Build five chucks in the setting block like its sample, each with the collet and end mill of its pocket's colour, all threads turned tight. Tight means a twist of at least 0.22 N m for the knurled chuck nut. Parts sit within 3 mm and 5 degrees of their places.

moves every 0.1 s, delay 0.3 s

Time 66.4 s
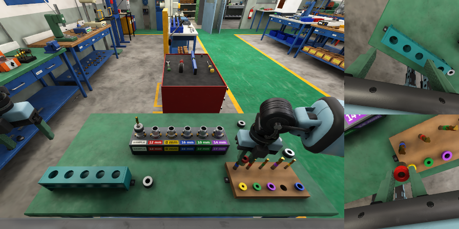C542 R560613317500600500599500483027e628555281 L391590315500600500594500534090e356549248 E500542

R443492524500500500500e449496537
R443493525e447494532
R444494525
R445495526
R444495528
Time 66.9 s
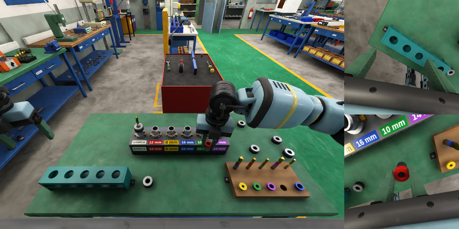C542 R531608329501600500599499483027e606555300 L391590315500600500594500534090e356549248 E500542

R444495530
R446496531
R451498530
R457499528502500500500
R466499523
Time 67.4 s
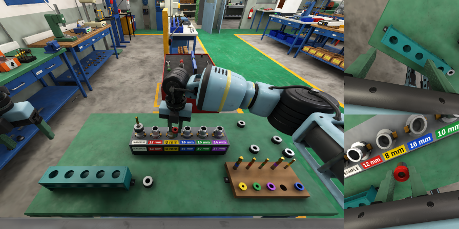C542 R500606343500600499599499483027e574553311 L391590315500600500594500534090e356549248 E500542

R476499517
R488499510
hold
R501500502
hold
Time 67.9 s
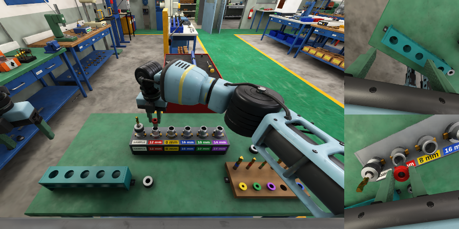C542 R481605355501600499599499483027e543551310 L391590316500600500594500534090e356549248 E500542

hold
R500506500
R500513500
R500515500
R500512500
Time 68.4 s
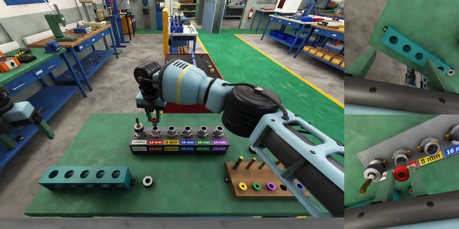C542 R481606355500600500599500483027e543551310 L391590316500600500594500534090e356549248 E500542

R500513500
R500516500
R500516500
R500512500
R500506500
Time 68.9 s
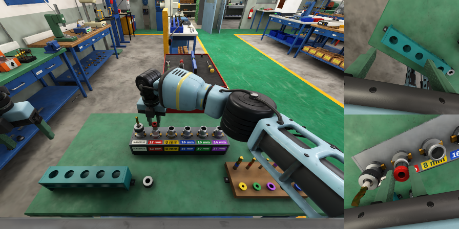C542 R481614355500600500599500483027e543555309 L391590316500600500594500534090e356549248 E500542

R500502500
hold
hold
R500501500500499500517
hold
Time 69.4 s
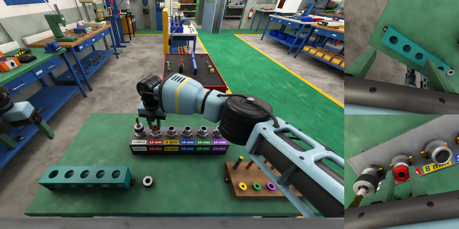C542 R481618356500600500599500483027e542558309 L391590316500600500594500534090e356549248 E500542

hold
hold
R500499500
R500498500
R501494499
R504484497
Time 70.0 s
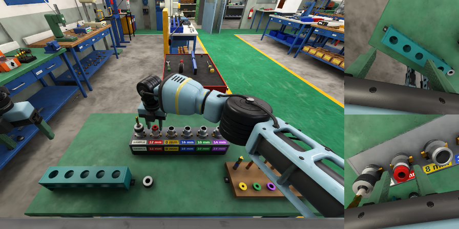C542 R481618355500600500599500484044e542558309 L391590315500600500594500534090e356549248 E500542

R511479494
R522483487
R533493479499501500506
R544501473
R550509469
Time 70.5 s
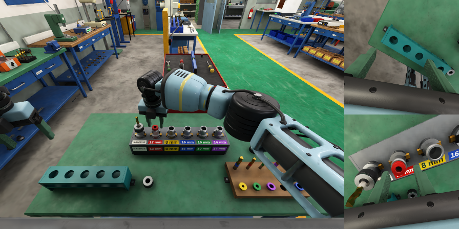C542 R483612354500600500599500484044e547555310 L391590316500600500594500534090e356549248 E500542

R552514468
R551517468
R551520468
R550521469499500500500
R550521469
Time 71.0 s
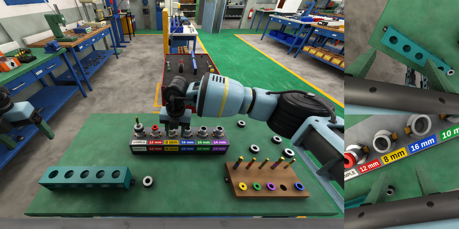C542 R506613340500600501599500483050e577556311 L391590315500600500594500534090e356549248 E500542

R550521469
R549521469
R549521469499500500500
R549521469
R548519471
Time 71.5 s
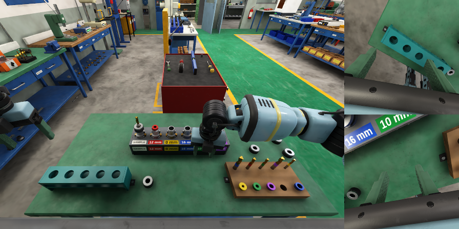C542 R534624323500600501599500483050e607562299 L391590315500600500594500534090e356549248 E500542

R547517472
R541514475
R529509482500500500500
R518505489
R508502495
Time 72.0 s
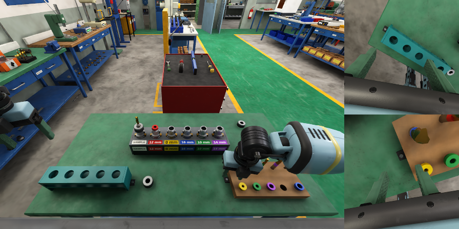C542 R561635307500600500599500483050e630564277 L391590315500600500594500534090e356549248 E500542

R502501499
R500500500
hold
R500502500
R499507501
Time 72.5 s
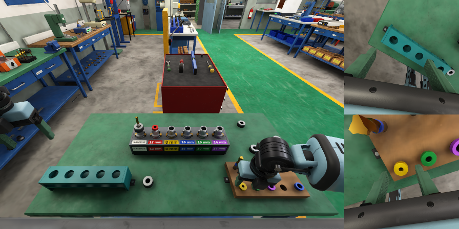C542 R570638301500600500599500483050e636562267 L391590315500600500594500534090e356549248 E500542

R499510501
R500510500
R500508500500500500469
hold
hold
hold
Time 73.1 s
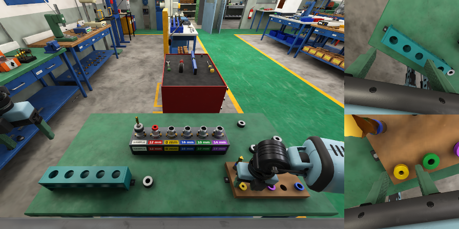C542 R570641302500600500599500483050e635564268 L391590315500600500594500534090e356549248 E500542

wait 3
R500499500
hold
R500498500
R500493500
R500481500
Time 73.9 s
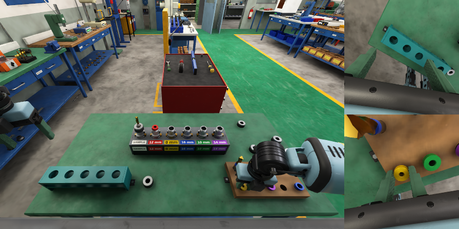C542 R570642302500600500599500483027e635564268 L391590315500600500594500534090e356549248 E500542

R498469502e502485501
R492460506
R483459513
R471464523
R460470532
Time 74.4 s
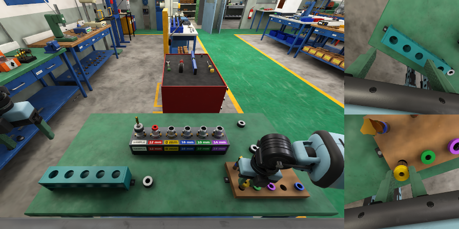C542 R568630303500600501599500483027e635559269 L391590316500600500594500534090e356549248 E500542

R454476536
R452480537
R452484538e454493542
R451488538e451492537
R450490539
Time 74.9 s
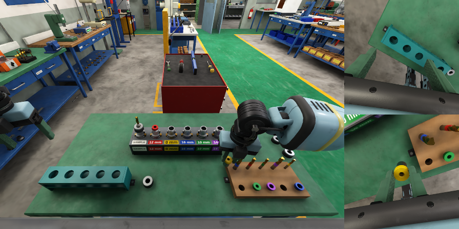C542 R549615317500600500599500483027e623556286 L391590315500600500594500534090e356549248 E500542

R450490540
R451494539
R451494539501500500500
R453495537
R459497533
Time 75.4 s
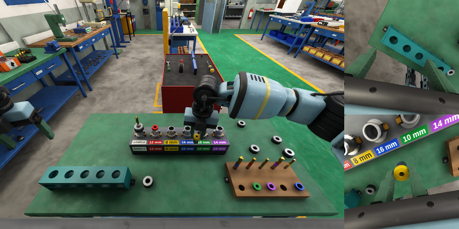C542 R522609338500600499599500483027e596553305 L391590315500600500594500534090e356549248 E500542

R470498525
R482499516
R493500508
R500500503501500500500
R501500500
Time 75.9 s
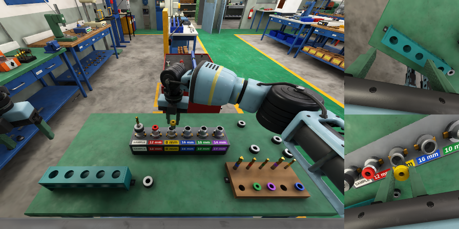C542 R500607354500600499599500483027e566552312 L391590315500600500594500534090e356549248 E500542

hold
R500502500
R500505500
R501508500
R501510500
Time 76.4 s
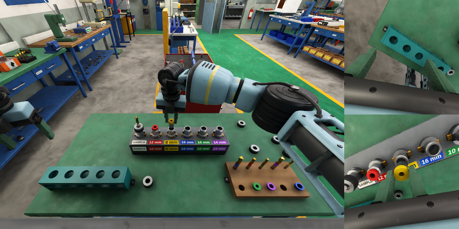C542 R499607355500600500599500483027e563552312 L391590315500600500594500534090e356549248 E500542

R500512500
R500515500
R500517500
R500514500
R500509500
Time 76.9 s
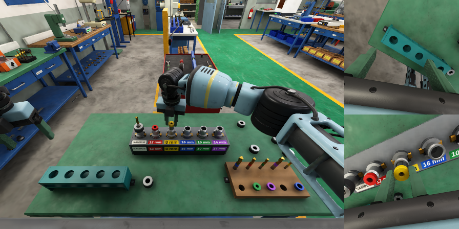C542 R499613356500600500599500483027e563555312 L391590315500600500594500534090e356549248 E500542

R500504500
hold
hold
R500502500500500500517
hold
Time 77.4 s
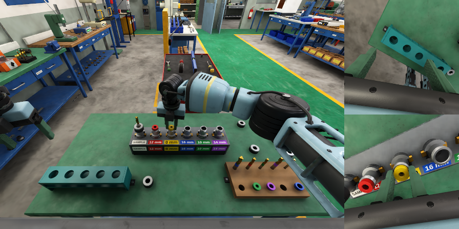C542 R499617356500600500599500483027e563557312 L391590316500600500594500534090e356549248 E500542

hold
hold
hold
R500498500
R501497500
